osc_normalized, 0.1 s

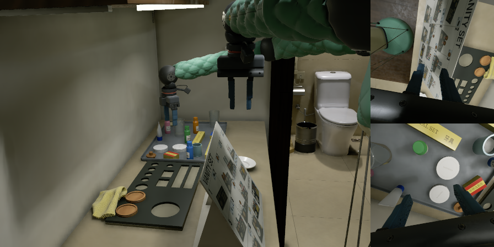R 752 -635 133, 0 1 -100, -39 92 1, 78. L 568 53 382, 0 0 -100, 97 -24 -1, 30. Base. Camera 740 920 620, -3 -95 -31, -100 5 -4

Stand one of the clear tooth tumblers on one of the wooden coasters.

[-0.038, -0.140, 0.013, 0.000, 0.000, 0.000, -0.42, 0.000, 0.000, 0.000, 0.000, 0.000, 0.000, 0.46, 0.000, 0.000, 0.000]
